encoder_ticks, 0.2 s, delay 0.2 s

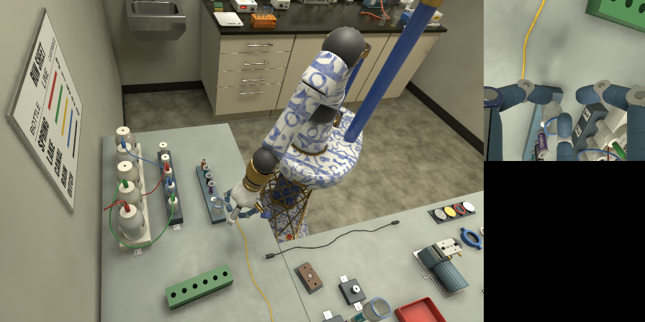R joints -1 26 -14 125 1 13 44, 486 -113 930, 25 -16 -95, 51 -82 27, 30, tips 0 -23 132, 20 11 133, -19 12 132. Torso joints 586. Base. Camera 920 17 1706, -64 -20 -74, -43 89 13
2040,2349,1887,3467,2064,2199,2553,30,0,-23,132,20,11,133,-19,12,132,586,0,0,2048

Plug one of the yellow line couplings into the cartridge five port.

2063,2480,1969,3362,2049,2365,2455,30,0,-23,132,20,11,133,-20,12,133,586,0,0,2048
